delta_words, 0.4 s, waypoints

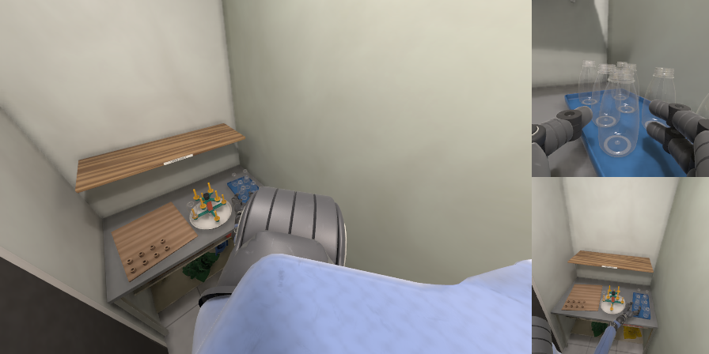R -164 919 949, -3 6 100, 100 1 3, 70, tips 0 -47 177, 15 45 178, -15 46 178. Base. Head -77 38. Camera 1760, 0 62 79, 100 0 0

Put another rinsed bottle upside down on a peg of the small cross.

R left 1 down 1 away 22 tipaway 0 open 1t500499500i500500500m500500500 B500500500 E500500
